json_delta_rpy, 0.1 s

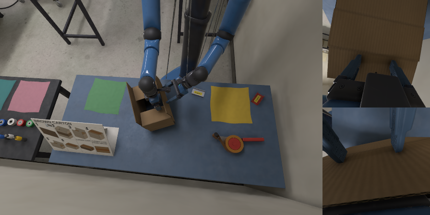R 538 -12 201, -8 9 -99, 77 64 0, 94. L 495 35 241, 54 -63 -56, 76 65 0, 81. Base. Camera 833 208 1067, -29 -19 -94, -41 91 -6

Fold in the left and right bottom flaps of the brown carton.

{"left": {"position": {"x": -0.3, "y": 0.3, "z": -0.6}}}
